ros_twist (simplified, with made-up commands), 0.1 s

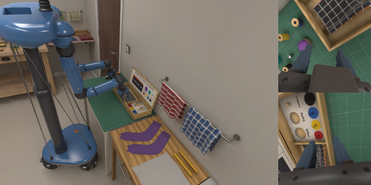R 501 -269 154, 27 0 -96, -96 1 -27, 40. L 540 81 136, 31 0 -95, -70 -68 -23, 59. Base. Camera -56 -1277 1108, 45 66 -60, 86 -50 10

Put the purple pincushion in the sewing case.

right_twist: {linear: {x: -0.040, y: -0.101, z: 0.022}, angular: {x: 0.00, y: 0.00, z: 0.00}}
right_gripper: {position: 0.040}
left_twist: {linear: {x: -0.009, y: 0.055, z: 0.007}, angular: {x: -0.17, y: -0.02, z: 0.59}}
left_gripper: {position: 0.059}
cmd_vel: {linear: {x: 0.000, y: 0.000}, angular: {z: 0.00}}
